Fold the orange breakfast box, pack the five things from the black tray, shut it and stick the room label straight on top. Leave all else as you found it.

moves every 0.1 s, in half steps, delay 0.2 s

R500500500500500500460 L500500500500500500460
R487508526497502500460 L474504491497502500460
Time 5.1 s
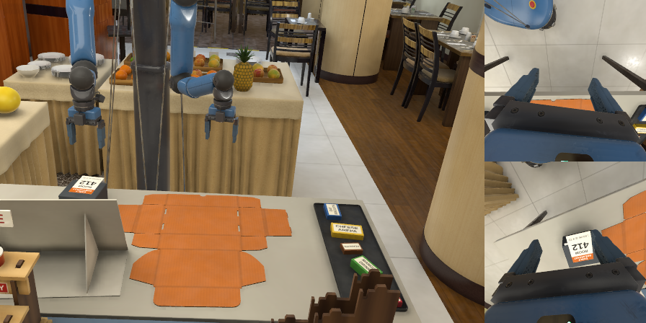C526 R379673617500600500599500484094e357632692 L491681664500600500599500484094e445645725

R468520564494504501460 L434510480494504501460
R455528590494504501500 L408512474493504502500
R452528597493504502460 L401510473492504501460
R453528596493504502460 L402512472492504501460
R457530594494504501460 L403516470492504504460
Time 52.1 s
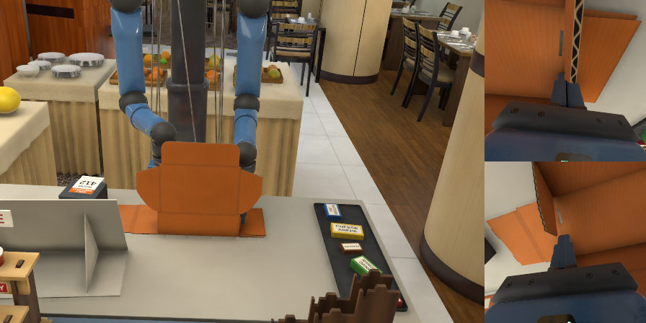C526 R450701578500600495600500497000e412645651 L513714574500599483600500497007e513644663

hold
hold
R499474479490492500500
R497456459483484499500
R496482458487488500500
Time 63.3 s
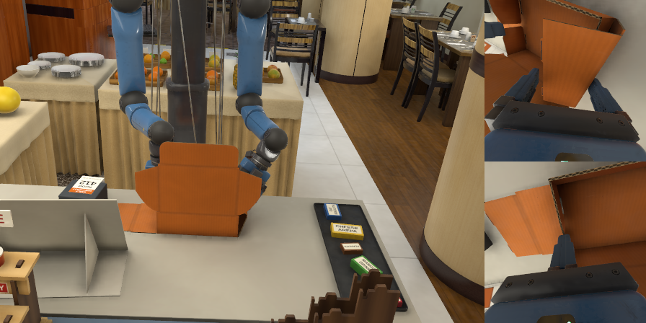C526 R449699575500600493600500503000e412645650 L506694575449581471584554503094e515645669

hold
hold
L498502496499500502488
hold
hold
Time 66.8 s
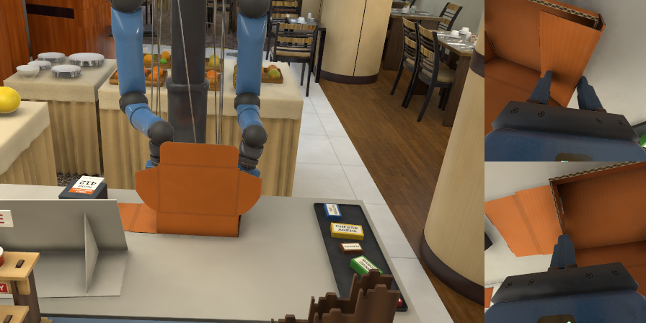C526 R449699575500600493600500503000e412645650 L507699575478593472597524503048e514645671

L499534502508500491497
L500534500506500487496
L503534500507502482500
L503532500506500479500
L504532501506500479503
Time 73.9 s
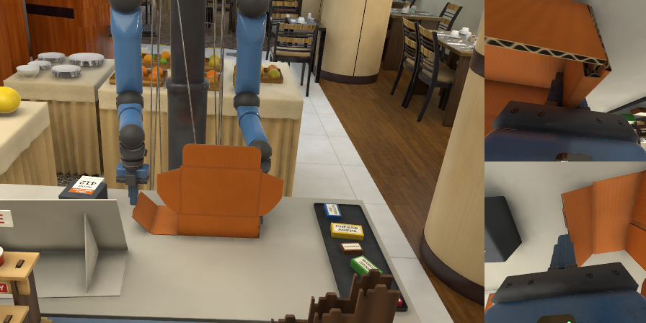C526 R428701575499600500600501503000e409645652 L527713573502591458600500504014e514645675

R474506491488500498500
R432514486477500497500
R429530483468500498500
R449544484466500498500
R479552488474500500500
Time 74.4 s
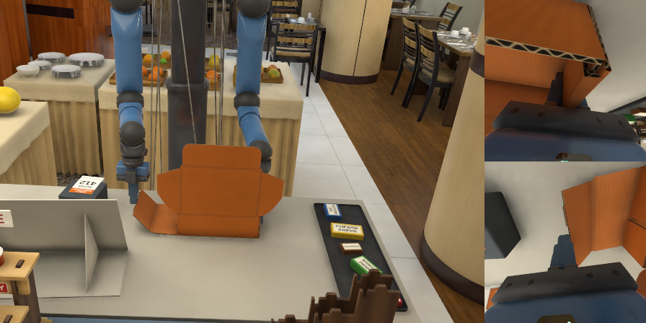C526 R423702573500599488600500503000e407645660 L527713573502591458600500504014e514645675

R501550493487502500500
R507530495493500499500
R503510500497500500500
hold
hold
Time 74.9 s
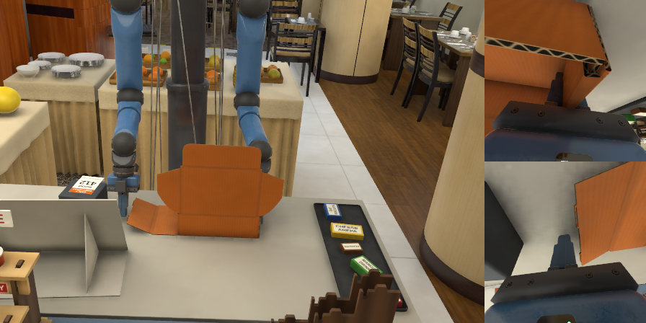C526 R419713571501596472600500503000e406645665 L527713573502591458600500504014e514645675

R517490498 L497514503500502500490
R534476499500500497500
R541456500501500486500
R546440501503500474500
R561436501501500467500 L496514502
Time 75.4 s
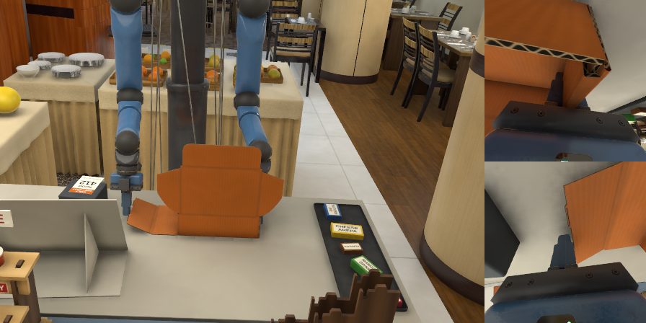C526 R423709571502596472600498503000e406645665 L527713573502591458600500504014e514645675

R571438501501500464500
R570448500502500463500
R562464499503500461530
R550480499502500463500
R537492499501500467540
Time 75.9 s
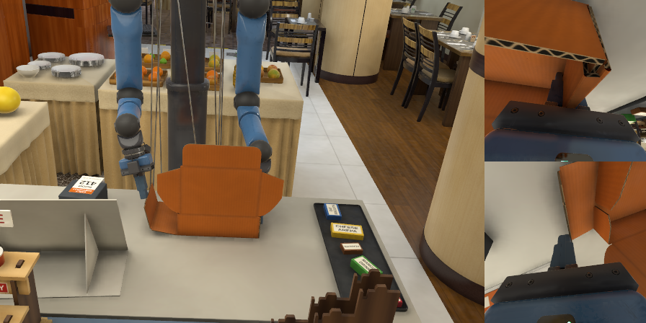C526 R440693572532591474595468503000e406645665 L527713573502591458600500504013e514645675

R530506498501500470540
R525516497502500476540
R517512498500500487531
hold
hold
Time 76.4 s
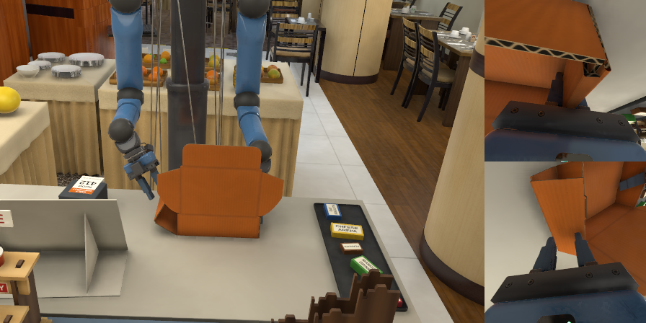C526 R448692572554580474583444502043e406645666 L527713573502591458600500504013e514645675

hold
R501512498503500484512
R501520498503500471516
R501514498501500480500
R504506498501500493500
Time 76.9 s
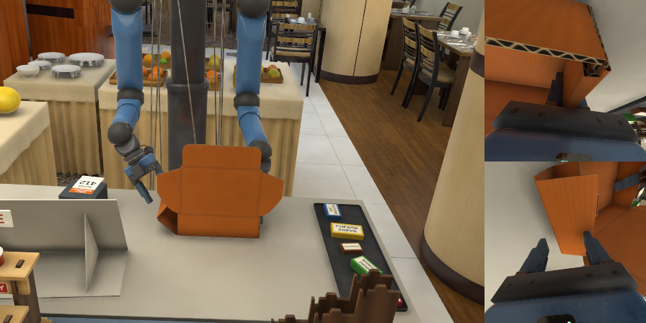C526 R449694572559576475579439502072e406645666 L527713573502591458600500504013e514645675

R520508501501500493500
R537514502500500490500
R543518501
R540514502 L497514503499500502500
R526508500500500500500
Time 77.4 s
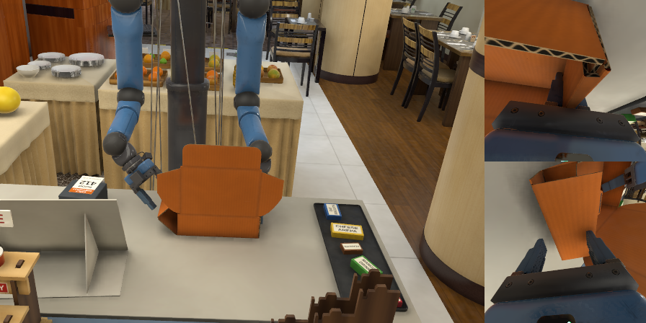C526 R454697572570567475570428502076e406645665 L527713573502591458600500504013e514645675

R508504499
hold
R501502498500500500484
hold
hold
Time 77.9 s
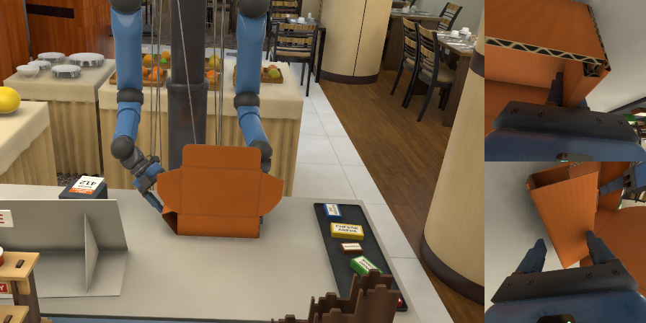C526 R458699572570567475569428502076e406645665 L527713573501591458600500504013e514645675

hold
R504500498500500503500
R521496499501500511500
R540490502499500520496
R547488502499500527500
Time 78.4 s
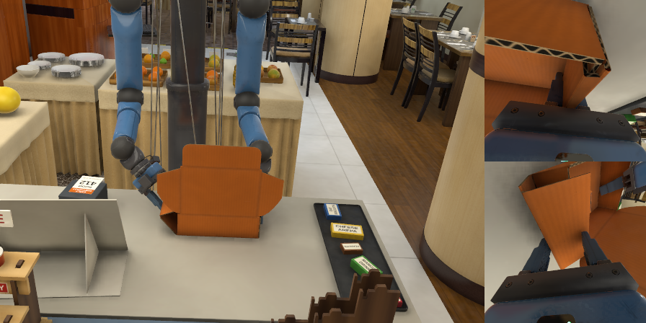C526 R459698572569568475570429502060e406645665 L527713573502591458600500504013e514645675

R544490500499500527500
R527492499499500517500
hold
hold
hold
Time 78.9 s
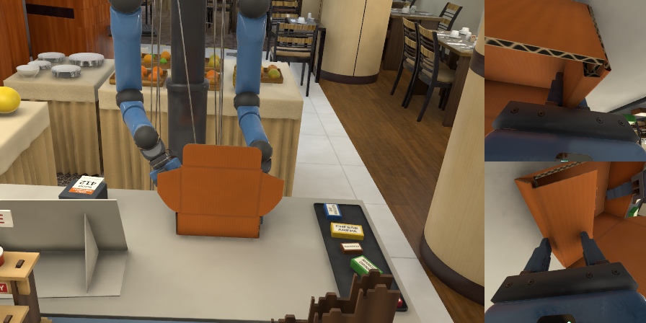C526 R468696573554580474583445503056e406645662 L527713573501591458600500504013e514645675

R501502498
hold
R504504498501500508496
R506506499500500523500
R507506498498500532500
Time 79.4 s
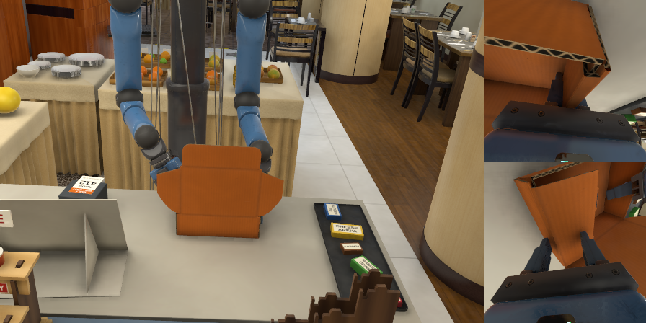C526 R468696573554580474583445502056e406645662 L527713573501591458600500504013e514645675

R507506498498500532500
R504508498499500527500
R501510498499500527500
R500510497501500521500
R501506498500500510500
